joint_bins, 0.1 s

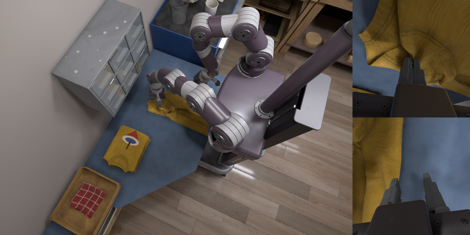R joints -11 40 55 111 -4 -47 -5, 298 -130 871, 32 12 -94, 33 -94 0, 41. L joints -25 86 17 42 -10 53 -32, 463 39 800, -20 25 -95, -89 -45 7, 3. Torso joints 845. Base. Camera 164 445 1957, 13 -30 -94, -91 -41 0

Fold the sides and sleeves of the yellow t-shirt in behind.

128 128 128 128 128 128 128 111 128 131 126 125 130 130 128 11 128 128 128 128
